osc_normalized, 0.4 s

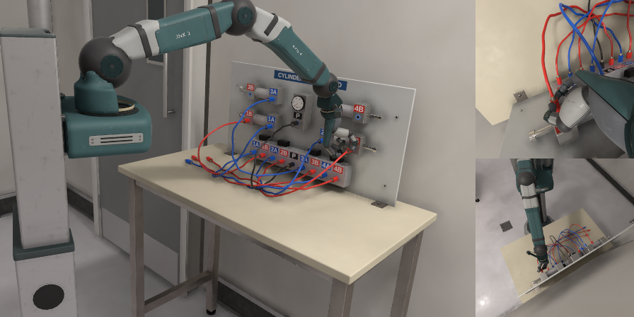R 796 4 1006, 73 -39 -56, -30 55 -78, 3, tips 20 34 106, 18 58 108, 6 45 62. Base. Camera -115 -1030 1396, 42 85 -31, 90 -43 5

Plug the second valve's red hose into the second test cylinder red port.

[0.046, 0.015, 0.002, 0.001, 0.004, -0.003, 1.00, 0.002, 0.042, -0.025, 0.011, -0.038, -0.034, 0.000, 0.000, 0.007, -0.001, 0.000, -0.001]
